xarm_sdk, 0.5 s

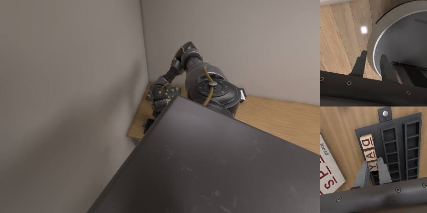R 298 -390 884, 0 0 -100, -34 94 0, 19. L 73 254 480, 0 0 -100, 0 -100 0, 30. Base. Head -58 53. Camera 89 -63 1572, 32 -51 -79, -85 -53 0
right.set_servo_cartesian([298.3, -390.2, 884.5, 179.9, -0.1, -160.1])
right.set_gripper_position(145)
left.set_servo_cartesian([73.2, 254.3, 479.6, -179.8, 0.2, -0.1])
left.set_gripper_position(232)
base.move(0.0, 0.0, 0.0)
head.move(-57.9, 52.6)

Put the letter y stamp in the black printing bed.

right.set_servo_cartesian([298.3, -390.3, 884.3, 179.8, 0.0, -160.1])
right.set_gripper_position(231)
left.set_servo_cartesian([73.3, 254.1, 479.7, -179.8, 0.2, -0.1])
